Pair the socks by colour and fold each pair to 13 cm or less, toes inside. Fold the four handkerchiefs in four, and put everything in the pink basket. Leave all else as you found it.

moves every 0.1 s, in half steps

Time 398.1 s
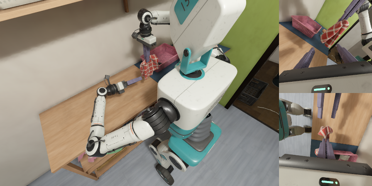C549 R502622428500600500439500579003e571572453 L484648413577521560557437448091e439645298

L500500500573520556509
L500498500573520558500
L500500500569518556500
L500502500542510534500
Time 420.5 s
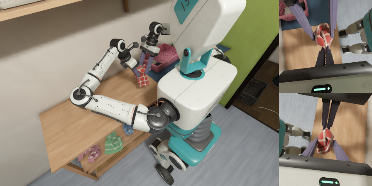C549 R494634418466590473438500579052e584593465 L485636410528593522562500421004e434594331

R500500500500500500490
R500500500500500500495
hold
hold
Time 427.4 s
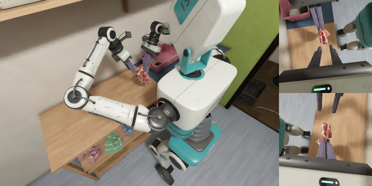C549 R495634420465590473439500579004e586593465 L479619403528593522561500421033e434587325

hold
hold
hold
L504512530509500488489
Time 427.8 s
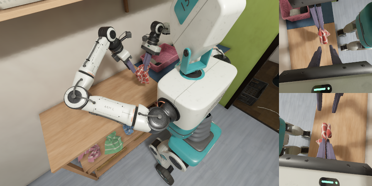C549 R495634420465590473439500579004e586593465 L479619403528593522561500421033e434587325

L507522558515500479500
L511530549511500485500
L517530527
L519532515
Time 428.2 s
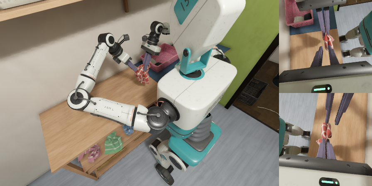C549 R495634420465590473439500579004e586593465 L481624413537588529561500421022e433594328

L515534511e500506504
L512534509
L510530509
L508522506
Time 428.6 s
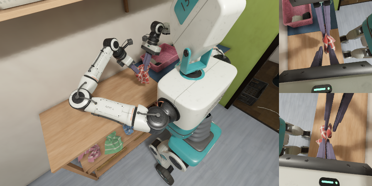C549 R495634420465590473439500579004e586593465 L484631414537588529561500421022e433596329

L504514502
L502508500
hold
hold
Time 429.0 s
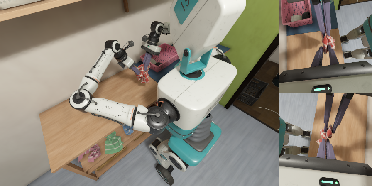C549 R495634420465590473439500579004e586593465 L485634415537588529561500421022e433597329

L500500500500500500490
hold
hold
hold
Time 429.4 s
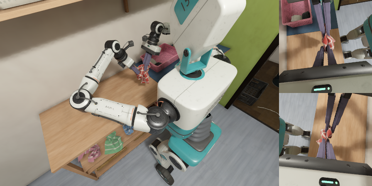C549 R495634420465590473439500579004e586593465 L485634415537588529561500421012e433597329

hold
hold
L500500500500500500494
L500500500500500500494
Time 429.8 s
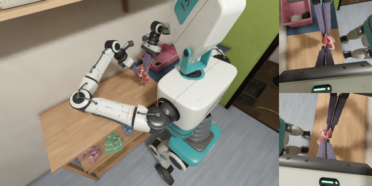C549 R495634420465590473439500579004e586593465 L485634415537588529561500421003e433597329

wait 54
R500500500500500500511
hold
hold
hold
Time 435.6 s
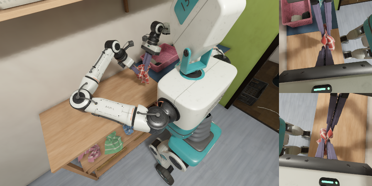C549 R495634420465590473439500579015e586593465 L485634415537588529561500421003e433597329

L500500500500500500495
hold
hold
hold
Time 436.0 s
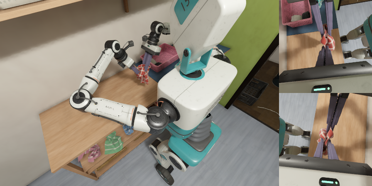C549 R495634420465590473439500579015e586593465 L485634415537588529561500421002e433597329

hold
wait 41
R500500500500500500515
hold
hold
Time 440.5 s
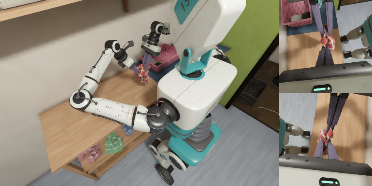C549 R495634420465590473439500579015e586593465 L485634415537588529561500421002e433597329

hold
hold
hold
R500500500500500500515
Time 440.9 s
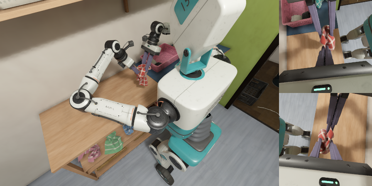C549 R495634420465590473439500579040e586593465 L485634415537588529561500421002e433597329

hold
hold
hold
hold
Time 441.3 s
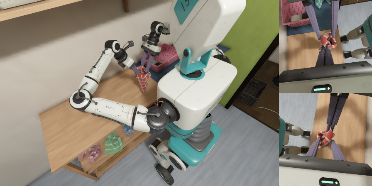C549 R495634420465590473439500579045e586593465 L485634415537588529561500421002e433597329

hold
R508490504500500500503 L498496498
R523472515 L496492494498500502500
R537456524500500500505 L497486490498500504500
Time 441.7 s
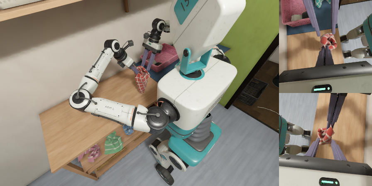C549 R499630422465590473439500579050e588592465 L484633414536589528561500421002e433596329

R547446529 L499482488498500504500
R545450526 L499480488494494502500
R537464522 L499480490490482497500
R531474518 L500480494488474495500
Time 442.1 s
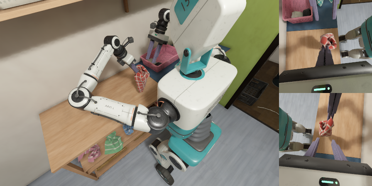C549 R508620428465590473439500579050e596590465 L484628412534590527568496427002e433593329

R529478516 L502480494488470493500
R529480516 L504480492488470493500
R527480515502500498500 L502480492488470493500
R527482515 L502480494488470493500e506476496
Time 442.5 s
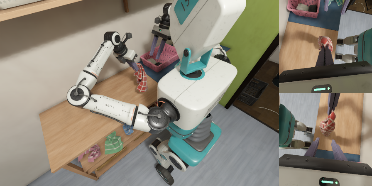C549 R513616431466590474439500579050e601590465 L484624411532591526581488443002e434589328

R525484513 L502480494488472493500e508474498
R523486511 L502480494488472493500
R521488511 L502480494488470493500
R518490509 L502478494486470493500
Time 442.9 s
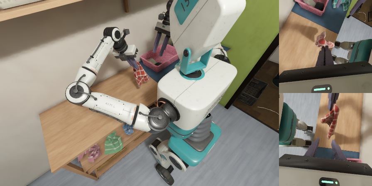C549 R519613434466590474439500579050e605589465 L485619409531592525592478467002e436584328

R516490507 L504478494486470493500
R514492505500500498500 L504478496488470493500
R512496503 L504476496488472495500
L502482496490478495500
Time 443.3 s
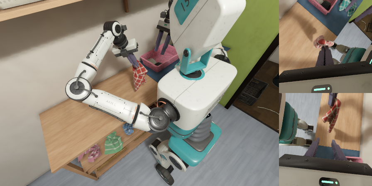C549 R522611435466591474439500579050e607589464 L486614408530593523595472490002e438580329

R504500500 L502492498
R500500500e504494498
hold
hold
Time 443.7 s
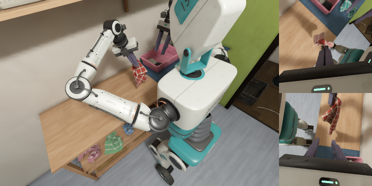C549 R522611434467591474439500579050e608589464 L486614408530593523595471492002e438579329

hold
hold
hold
hold
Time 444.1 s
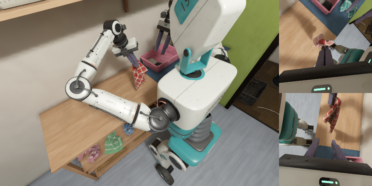C549 R522611435467591474439500579050e608589464 L486614408530593523595471492002e438579329

hold
hold
hold
L500498500496486494500
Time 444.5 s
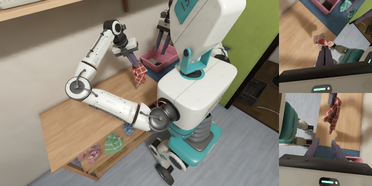C549 R522611435467591474439500579050e608589464 L486614408530593523595471494002e438579329

L502494498493474488500
L502494498491472485500e501494490
L502494498491472485500
L502494498491472485500
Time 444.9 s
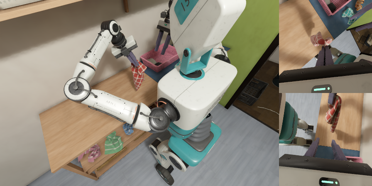C549 R522611435467591474439500579050e608589464 L486612408535591524591461517002e438579327

L502496498491472485500
L502496500489470485500
L502496498489470485500
L502494498491472485500
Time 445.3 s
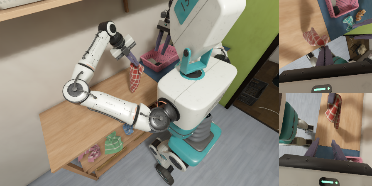C549 R522611435467591474439500579050e608589464 L487611407539589525579454539002e437579325

L502494498491472485500
L502496500491472485500
L502496500491472485500e499496484
L502496498491472485500
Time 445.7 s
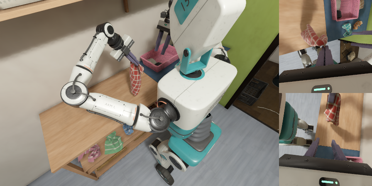C549 R522611435467591474439500579050e608589464 L487610407544586527563449558002e437579322

L502496498491472485500
L502496500491472485500
L502496500491472485500
L502496498491470485500
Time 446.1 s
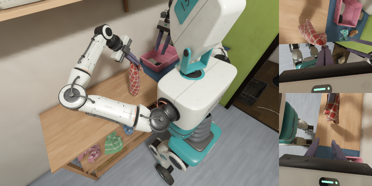C549 R522611435467591474439500579050e608589464 L488610407546583531543448574002e436579319

L502496498491470485500
L502496500491472485500
L502498500491472485500e501496482
L502498500491472483500
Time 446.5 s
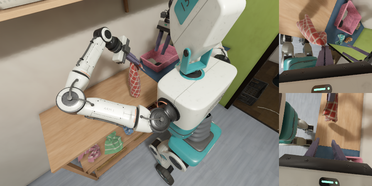C549 R522611435467591474439500579050e608589464 L488609407548580536519450585002e436579315

L502498498491472483500
L502498498491478479500
L502498500491482475500
L500498500494484472500
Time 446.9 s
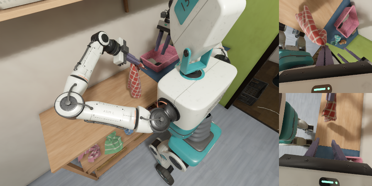C549 R522611435467591474439500579050e608589464 L489609407555574539497455589002e435581311

L502498500494484472500
L502498498494484472500
L502498500494484472500
L502498500494486472500e495518478
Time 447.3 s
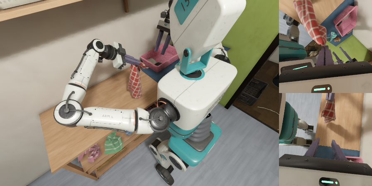C549 R522611435467591474439500579050e608589464 L489608407565563543477463590002e433586307

L502498500494486472500
L502498500494484472500
L502498498494484472500e491540479
L502498500494484472500
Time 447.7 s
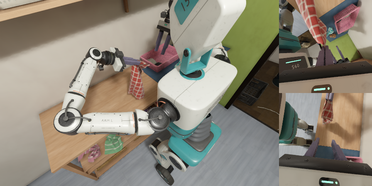C549 R522611435467591474439500579050e608589464 L490608406572550548459474588002e432592302

L502500500494484472500e493544478
L502498500494484472500
L502500500494484472500e497542476
L502498500494484472500
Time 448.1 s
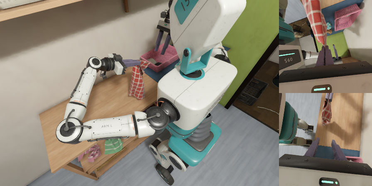C549 R522611435467591474439500579050e608589464 L490608407575537555445489582002e431601298

L500500500493486474500e501532480
L502498500497492484500
L500500500
hold
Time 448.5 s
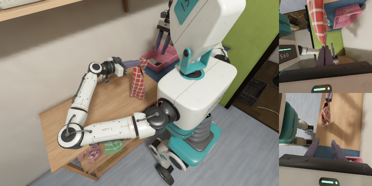C549 R522611435467591474439500579050e608589464 L490607407575530558440497580002e431605295

hold
hold
hold
hold
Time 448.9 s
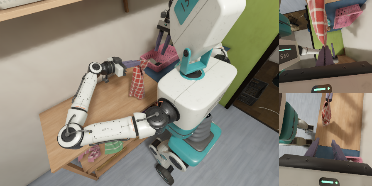C549 R522611435467591474439500579050e608589464 L490607406575531558440497580002e431605295

hold
hold
hold
hold
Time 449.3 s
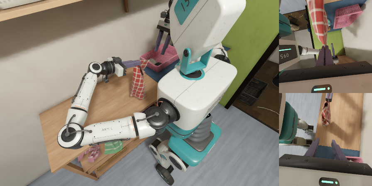C549 R522611435467591474439500579050e608589464 L490607407575531558440497580002e431605295

hold
hold
hold
hold
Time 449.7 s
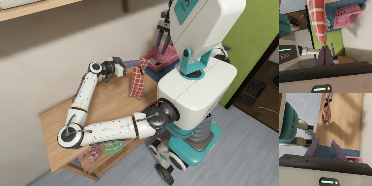C549 R522611435467591474439500579050e608589464 L490607407575531558440497580002e431605295

hold
hold
hold
hold
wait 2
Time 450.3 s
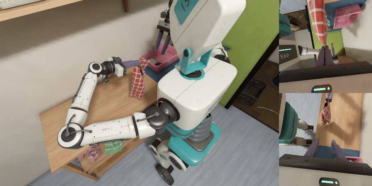C549 R522611435467591474439500579050e608589464 L490607407575531558440497580002e431605295

hold
hold
hold
R489488483493502510494
R476478467485504521489
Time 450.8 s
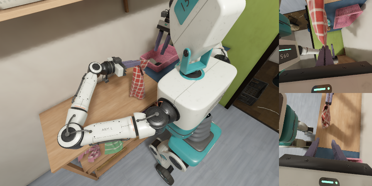C549 R520609432462588471440500580050e608589464 L490607407575531558440497580002e431605295

R472480462481504525500
R474484465481504525491
R472488466483504525500
R472492468483504525495
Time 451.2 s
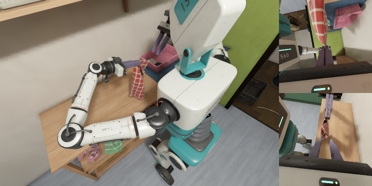C549 R514606424445574462442499582029e613594465 L490607406575531558440497580002e431605295

R472498470481504525500
R471500474483504525500
R471506474489502515500
R469516474e486498503
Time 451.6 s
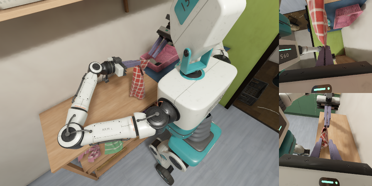C549 R508607418435562456444500583028e617600465 L490607407575531558440497580002e431605295

R465528476
R467534480
R477530485
R485522489
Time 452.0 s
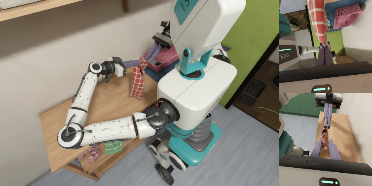C549 R501613414435562456444500583028e612600466 L490607407575531558440497580002e431605295

R492512494
hold
hold
R500500502500500500485
hold
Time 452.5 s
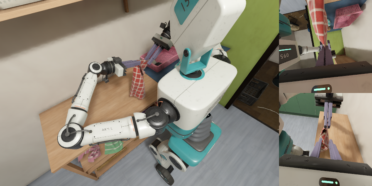C549 R501615414435562456444500583028e611600466 L490607406575531558440497580002e431605295

R500500500
hold
R500500500500500500487
hold
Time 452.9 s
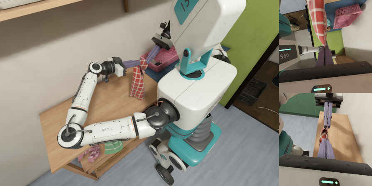C549 R501615414435562456444500583002e611600466 L490607406575531558440497580002e431605295

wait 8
L500500500500500500513
hold
hold
hold
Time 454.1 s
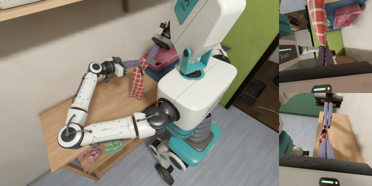C549 R501615414435562456444500583002e611600466 L490607406575531558440496580014e431605295

hold
hold
L500500500500500500515
hold
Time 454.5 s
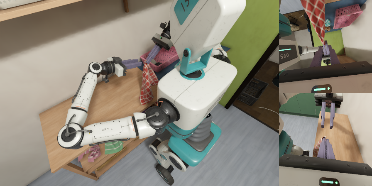C549 R501615414435562456444500583002e611600466 L490607407575531558440497580030e431605295

hold
hold
R502496502502500498500 L492500494504500504500
R506490504506500492500 L477502481510504509500
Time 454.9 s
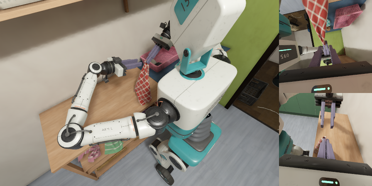C549 R501615414435562456444500583002e611600466 L490607406575531558440496580030e431605294

R510482507509498488500 L464504470515506511500
R512478509509498486500 L458506466517508513500
R512476509509498486500 L465508474519508515500
R512478509509498488500 L483508487525510519500
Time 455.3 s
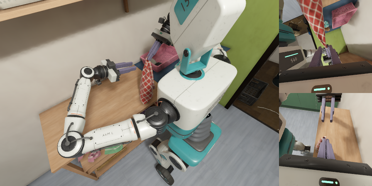C549 R503610416442571460443500582002e606594466 L481609400575530559445479581030e433608288

R510478509509498488500 L492510494527510521500
R508478508509498488500 L494510496529510522500
R508478506509498488500 L494512496529512520500
R508478506509500488500 L496514496527512519500
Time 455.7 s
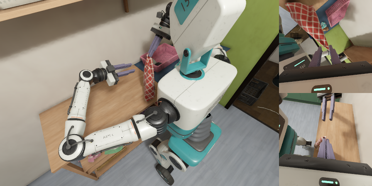C549 R505605418449578464442500581002e602588465 L480611398575529559457453578030e433610286

R508478506509500490500 L498514498527510521500
R508480506507498490500 L498514498529510522500
R508480506507498488500 L496516498529510520500
R506478506509498488500 L496518498529510520500
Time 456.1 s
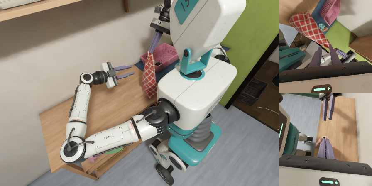C549 R507600419456584468441500581002e597582463 L479614398575528559472432568030e434612285

R506478506509498488500 L496518496529510522500
R508478504509498490500 L498518496529510522500
R506478504509500490500 L498520498527510521500
R506476506509500488500 L500520500527510521500
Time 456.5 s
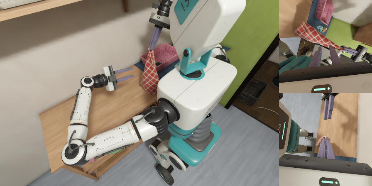C549 R508596420463589473440500580002e592576460 L479618397575527560487417554030e434615284

R506476506509498488500 L500522498529512520500e502506494
R504476504509498488500 L500524498529512520500e502506494
R504476502509498488500 L498526500529510522500e502508494
R504478502509498490500 L500526500527510521500
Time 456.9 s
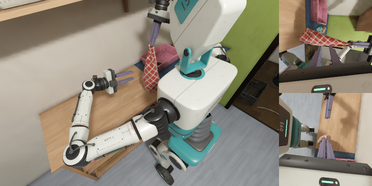C549 R510590421472594479439500579002e586570456 L479624397576526559507406532030e435616283

R502482504506500492500 L500518500521508515500
L500508500
R500498500 L500502500502500502500
hold
